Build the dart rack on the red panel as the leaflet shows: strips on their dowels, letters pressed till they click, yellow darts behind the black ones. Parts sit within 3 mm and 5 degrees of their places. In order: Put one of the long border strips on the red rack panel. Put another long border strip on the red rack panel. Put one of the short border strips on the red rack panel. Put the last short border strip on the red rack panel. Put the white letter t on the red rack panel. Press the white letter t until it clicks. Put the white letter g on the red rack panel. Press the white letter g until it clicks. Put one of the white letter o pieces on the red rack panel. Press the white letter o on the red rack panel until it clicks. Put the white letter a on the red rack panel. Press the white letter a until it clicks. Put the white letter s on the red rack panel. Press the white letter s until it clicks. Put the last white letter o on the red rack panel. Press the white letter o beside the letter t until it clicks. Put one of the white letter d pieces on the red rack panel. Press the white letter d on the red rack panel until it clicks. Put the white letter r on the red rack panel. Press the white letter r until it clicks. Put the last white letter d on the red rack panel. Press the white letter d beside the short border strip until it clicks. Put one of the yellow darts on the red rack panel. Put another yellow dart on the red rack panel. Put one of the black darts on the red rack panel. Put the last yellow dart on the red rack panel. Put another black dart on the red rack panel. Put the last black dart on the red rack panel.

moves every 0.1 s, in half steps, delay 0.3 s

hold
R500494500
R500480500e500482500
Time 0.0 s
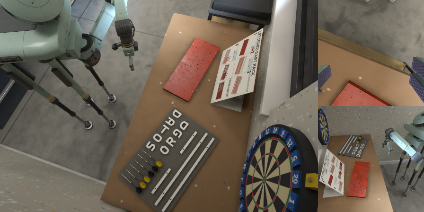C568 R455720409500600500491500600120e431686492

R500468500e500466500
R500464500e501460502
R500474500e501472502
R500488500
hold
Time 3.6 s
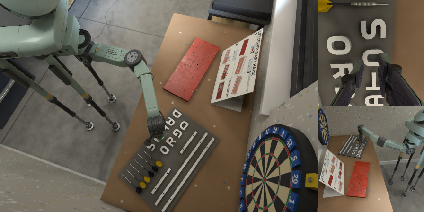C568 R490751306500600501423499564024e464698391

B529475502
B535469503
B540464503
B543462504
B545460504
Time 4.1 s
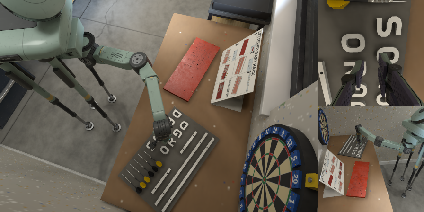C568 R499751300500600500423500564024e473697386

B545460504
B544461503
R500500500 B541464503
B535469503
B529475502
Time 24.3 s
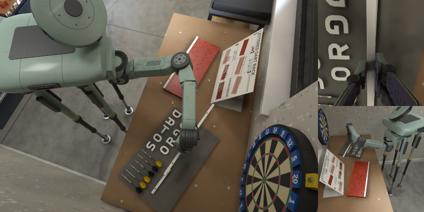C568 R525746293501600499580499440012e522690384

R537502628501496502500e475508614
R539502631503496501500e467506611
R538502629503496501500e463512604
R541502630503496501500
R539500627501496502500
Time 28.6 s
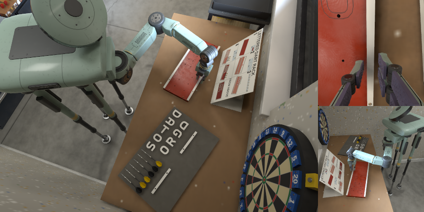C568 R558759401500600500586500449024e491705462

R470494373500506500500e559492441
R470500373500506500500
R470500373
R470500373498504501500
R470500373498506501500
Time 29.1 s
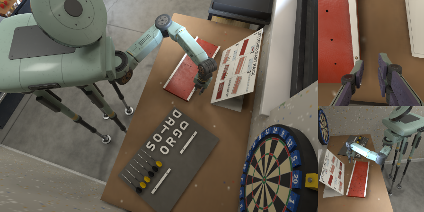C568 R552751377500600500584500446024e502699451

R470500373500506500500
R471500370499506498500e546498400
R471500375497506499500
R470502373498506501500
R471504375
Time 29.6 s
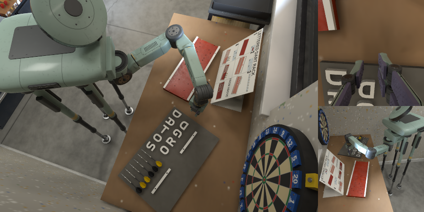C568 R544751343500600501582501442024e516695428

R474512389499504498500
R478522409
R484528433497502499500
R490528456
R498516479
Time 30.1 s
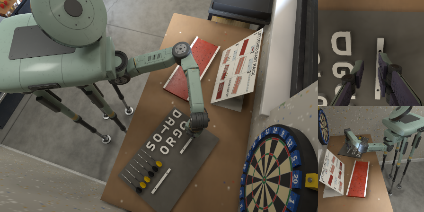C568 R537752311500600501579501439024e524695400

R499506494
hold
hold
R504514503
R505528504
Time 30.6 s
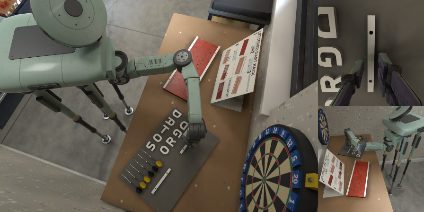C568 R534757300500600500578500438024e525697390

R502532504
R501526502500502500500
R500518500
R500510500
R500504500
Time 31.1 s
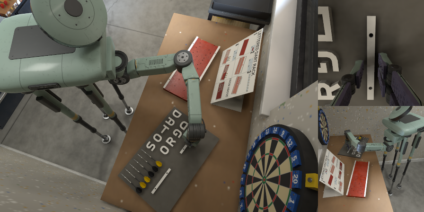C568 R535762301500600500578500438024e526699391

hold
hold
R500500500500500500483
hold
hold
hold
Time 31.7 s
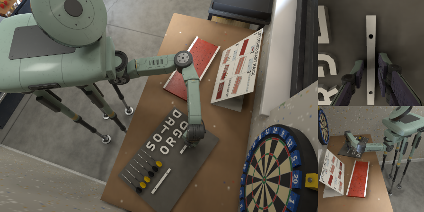C568 R535764301500600500578500437024e526700391

hold
hold
hold
hold
hold
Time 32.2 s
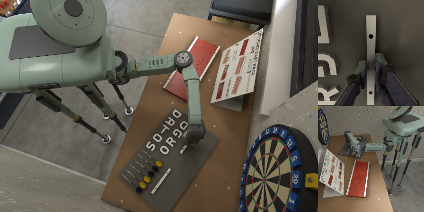C568 R535764301500600500578500437012e526700391

hold
R500480500
R499458503
R494440523500508500500e494480523
R489442551500518500500
R485458586500536500500
R479478609501552502500
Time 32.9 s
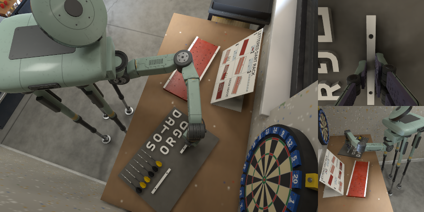C568 R535760301500600500578500437012e525698391

R478494614501560502500
R478500610503564501500
R477500605503566501500e474530596
R478500603504566503500e471536593
R481502604502566504500e462534593
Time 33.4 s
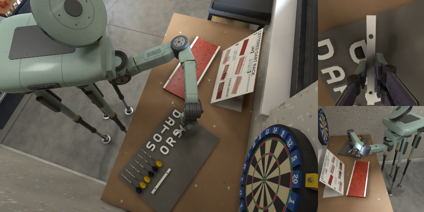C568 R530751323501600499551499414012e522696414

R480502602501566502500e452524592
R478504607501566502500e435506599
R478506610503564501500e427508596
R479514604503556501500e427520587
R482522589501544502500e425508575
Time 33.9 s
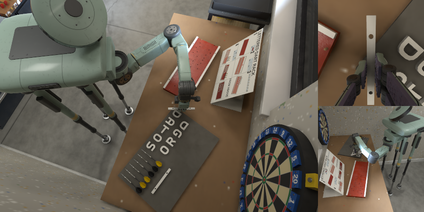C568 R525751351500600499493499400012e512704440

R487528564501528502500e440502553
R492526543503514501500e462510534
R496518522e482508517
R499508510500502500500
R499502503
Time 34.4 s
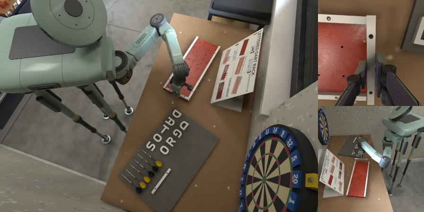C568 R520755375500600500451500413012e493706461

hold
hold
hold
R500504500
R500510500
R500512500
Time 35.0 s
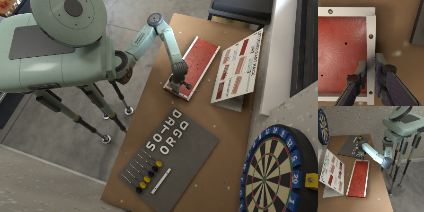C568 R519757378500600500448500414012e490707463

R500512500
R500512500
R500512500
R500510500
R500508500
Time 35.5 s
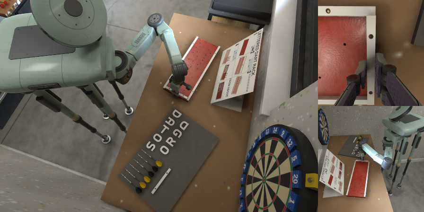C568 R519760378500600500448500414012e490708464

R500508500500500500512
R500508500
hold
hold
hold
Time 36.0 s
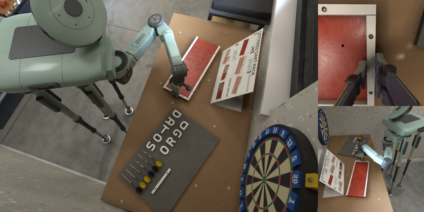C568 R519762378500600500448500414013e490710464

hold
R500480500
R498458496
R494446472500506500500
R489450442500514500500
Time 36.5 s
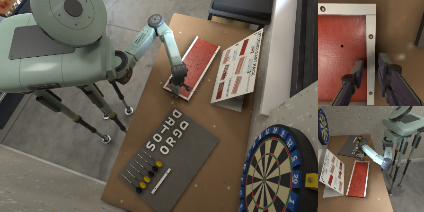C568 R519763378500600500448500414024e490710464

R484464408501526502500
R478484384501536502500
R476496372500544500500
R476500372500548500500e583494380
R475500370498552501500e575502373
